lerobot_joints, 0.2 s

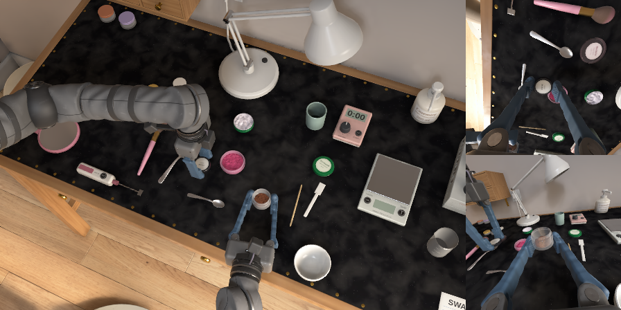R joints 23 24 -43 90 71 -15 149, 639 5 98, 69 71 -15, 72 -69 0, 36. L joints 55 28 -55 86 103 -128 40, 573 173 79, -1 0 -100, 77 63 -1, 41. Camera 420 -359 1140, 19 42 -89, 85 -53 -7
{"right_j1.pos": 23.4, "right_j2.pos": 23.6, "right_j3.pos": -43.2, "right_j4.pos": 89.8, "right_j5.pos": 71.1, "right_j6.pos": -14.6, "right_j7.pos": 148.6, "right_grip.pos": 29, "left_j1.pos": 54.6, "left_j2.pos": 27.8, "left_j3.pos": -55.3, "left_j4.pos": 86.3, "left_j5.pos": 103.4, "left_j6.pos": -127.9, "left_j7.pos": 40.3, "left_grip.pos": 33}

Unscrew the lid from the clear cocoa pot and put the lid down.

{"right_j1.pos": 23.4, "right_j2.pos": 23.6, "right_j3.pos": -43.2, "right_j4.pos": 89.8, "right_j5.pos": 71.1, "right_j6.pos": -14.6, "right_j7.pos": 148.6, "right_grip.pos": 21, "left_j1.pos": 49.4, "left_j2.pos": 27.0, "left_j3.pos": -53.1, "left_j4.pos": 84.7, "left_j5.pos": 95.5, "left_j6.pos": -123.5, "left_j7.pos": 22.2, "left_grip.pos": 26}
